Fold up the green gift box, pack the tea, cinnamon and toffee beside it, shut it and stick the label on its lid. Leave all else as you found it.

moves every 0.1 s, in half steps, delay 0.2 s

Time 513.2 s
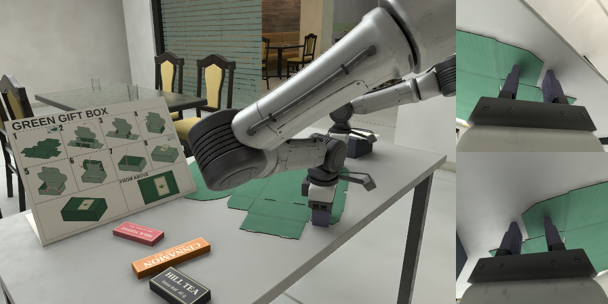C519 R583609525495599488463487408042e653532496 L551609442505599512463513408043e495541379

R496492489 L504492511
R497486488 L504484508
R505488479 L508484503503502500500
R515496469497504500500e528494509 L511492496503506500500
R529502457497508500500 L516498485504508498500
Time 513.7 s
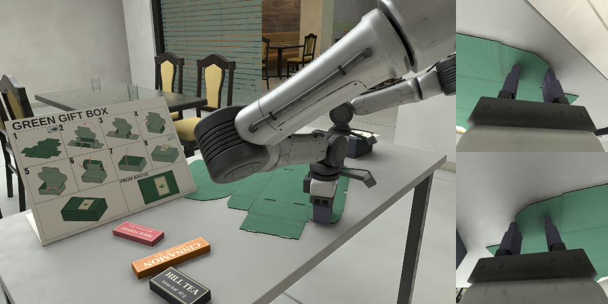C519 R582608522498600495463495407043e654531497 L552608444502600505463506407043e497540385

R538502448494510501500 L518498479504510498500
R541502444494512501500 L517498477504512498500
R539502447496512502500 L514496481504512498500
R523502462 L510496490504508498500
hold
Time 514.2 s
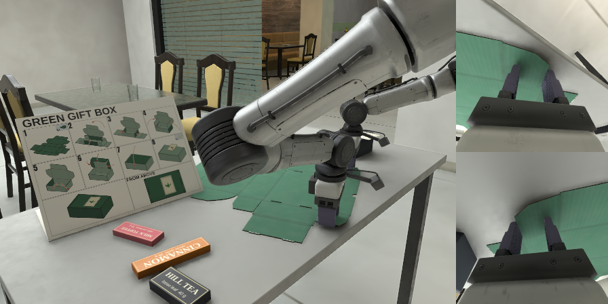C519 R590607514497600495456495410043e666531499 L554608439503600505457505410043e496540382

hold
hold
R492486487 L505482514
R490468483 L507466518
R486458475494500501500 L511454525
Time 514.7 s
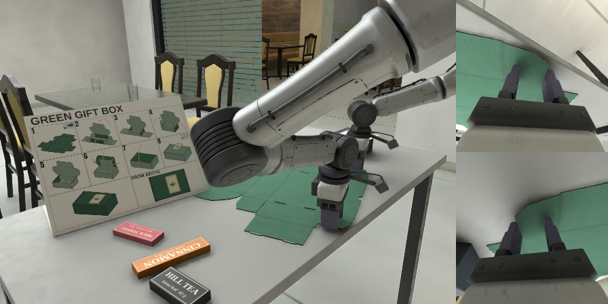C519 R594607511497600495454495412043e670531499 L555607437503600505454506411043e495540381

R484458468493500502500 L515454533507500498500
R480460460489500504500 L519456541511500496500
R476466455488500506500 L523464547515500493500e503492527
R472476447488500506500e490498500 L527474555515502493500
R468488442485500507500e487504498 L529486559515502493500
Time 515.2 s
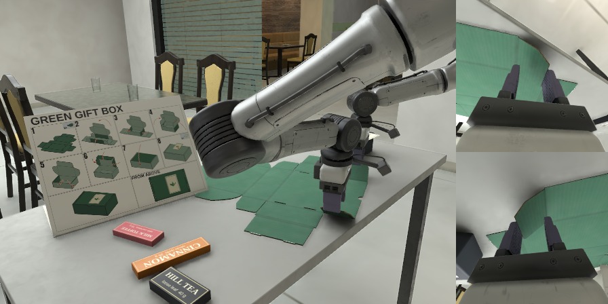C519 R591597506496600494453493412043e671528501 L557597441503600506454507411043e495538385

R468500439483500510500 L531502560516502492500
R468514439480500510500 L527516555519502491500
R466530438479500512500 L523532547520502490500
R469544440479500512500 L519542539520500490500
R478562456480500510500 L511556525516500492500
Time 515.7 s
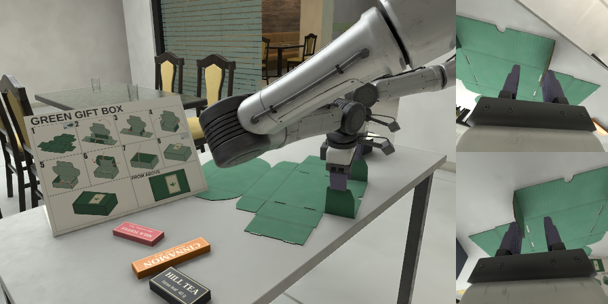C519 R585591495492598483454481413042e669528501 L565591455509598518455520413042e498538394

R488574476486500509500 L506566512512500494500
R497562488491500506500 L506554509
R501538498 L506538505
R500522503 L500524503501500498500
R499504502 L498504496500500500500e497494500
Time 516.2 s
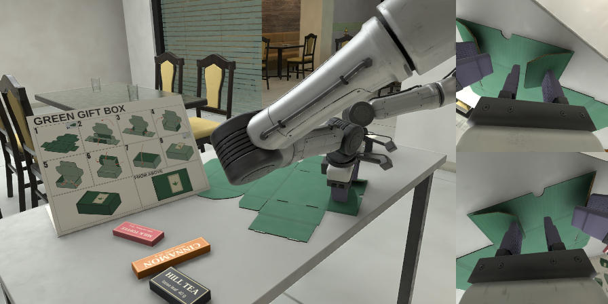C519 R580603484484594470456466417042e666538496 L568602462515594529456533416042e503546393

R502476507505500496500 L491458488492500504500e485474511
R505446511509500494500 L483416485484500508500e475458521
R503428517515500493500 L460406493481500509500e467446521
R495430516516500492500 L437422501480500510500
R475448511521498488500 L410456511483500510500
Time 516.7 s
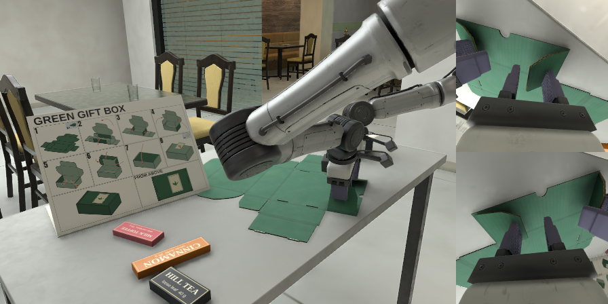C519 R581600486486595473455470416042e666535497 L567597461513596525455528415042e502542394

R448470506524498488500 L396486520487500508500
R433496503524500488500e412480492 L387504526488500506500
R432516502521500488500 L388508527490500507500
R442536502516500492500 L390512531493500510500
R453550503511500496500 L392518532496500512500
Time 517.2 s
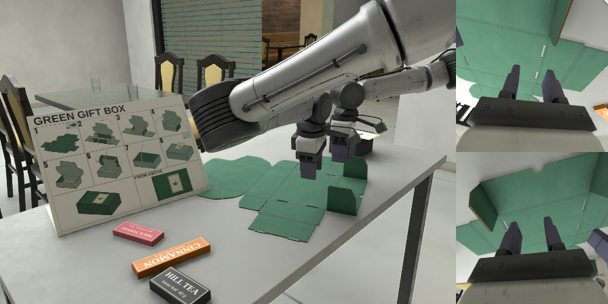C519 R572589489495599491454490412042e654527499 L545587464506599511454513412042e494530394

R469562502507500498500 L394524533499500514500e494484505
R479560502 L394530536504502518500e497488510
R489538502 L394532539506502519500
R496514502500500500500 L394534539506502522500
L394532539506502522500
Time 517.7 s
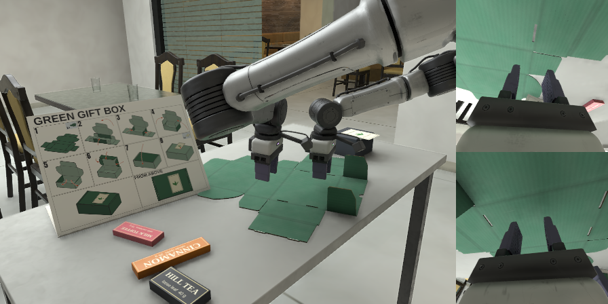C519 R561601489500600500454500411042e639532491 L516592473495599509453505412042e491526394

L397532539506502522500
L407530536507502520500
L423526530505502516500
L455516517505502511500
hold
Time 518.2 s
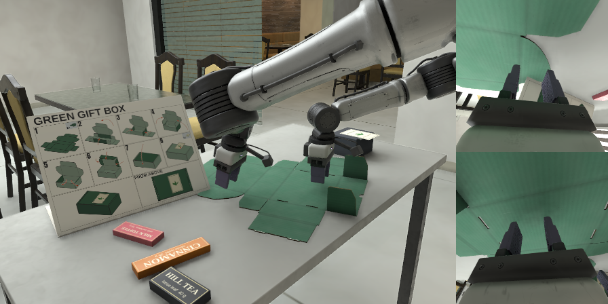C519 R560603489500600500454500411042e638532491 L490601482478596514451501413042e494527400

L500500500
L502500501
hold
R500500500500500500540 L500500503
R502504504500498500540 L493504502500498500500
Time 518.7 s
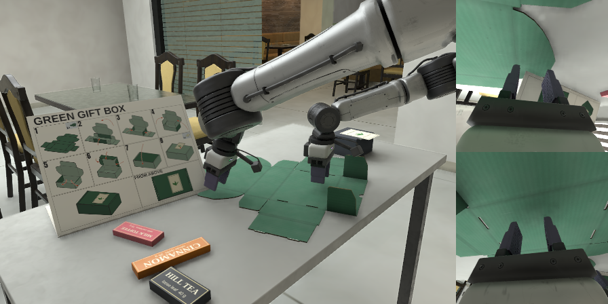C519 R560603489500600500454500411042e638532491 L484603484473595516450500414042e495528401

R504510508500496500540 L484508505
R504514508500498500540 L481510506
R502516504500498500537 L482510507
R500516500 L484510505500498500500
R500516500500500500500 L485508507
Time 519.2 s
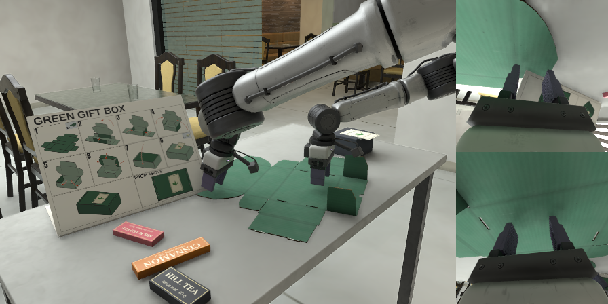C519 R561605491500600500455500411063e639533490 L481604485473595515450500413042e497528403

R500514500 L486506505
R500514500 L486506505
R498518499
R498520499
R498518499
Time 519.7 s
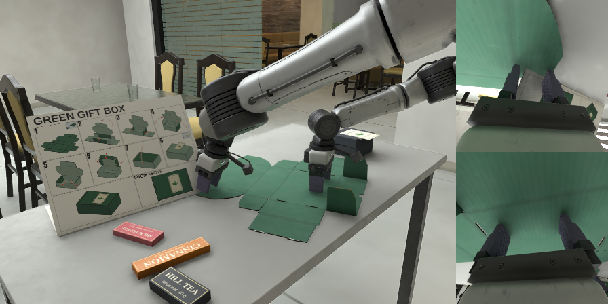C519 R561609491500600500455500411090e638535489 L477606487473595515451500413042e499529405

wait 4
L497498498
hold
hold
L494498498
L491498498500498500500e499492504
L487498498
L481498499
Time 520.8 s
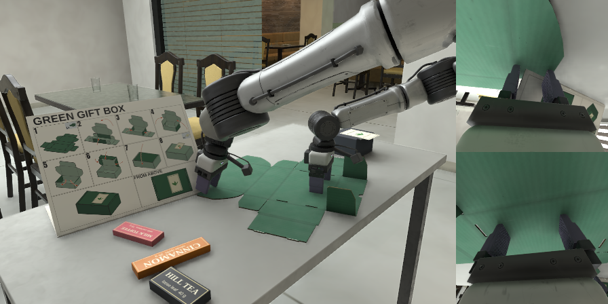C519 R561609491500600500455500411090e638535489 L477606487473595515451500413042e499529406

L478498496
L474498495
L468498496499496502500
L466498495
L465498494
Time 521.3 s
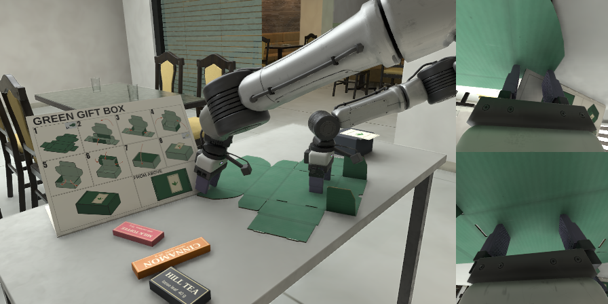C519 R561609491500600500455500411090e637535488 L477606487474595515451501413042e499528406

L466498492500496503500
L462498492
L462498492
R495500496500500500500 L498498496500498500500
L505500494
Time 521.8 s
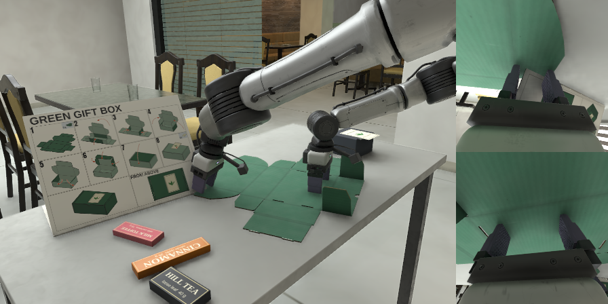C519 R560609491500600500455500411090e637535488 L474606488474595515451500413043e499528407

L506502495500498500500
hold
hold
hold
R512486524500500500460 L498500499502498501500
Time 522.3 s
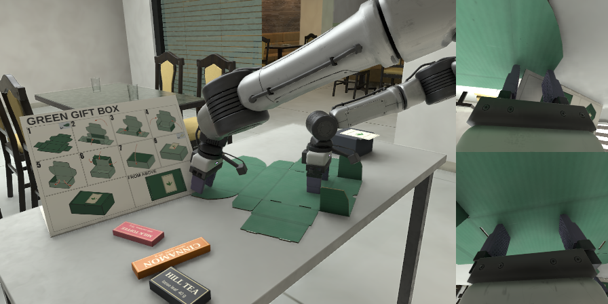C519 R559609490500600500455500411090e636535488 L474606487473595514452500412042e499529407

R523474549500502500460
R533478569500502500460 L500500500500498500500
R537490572
R544498565500500500460
R552500551500500500460
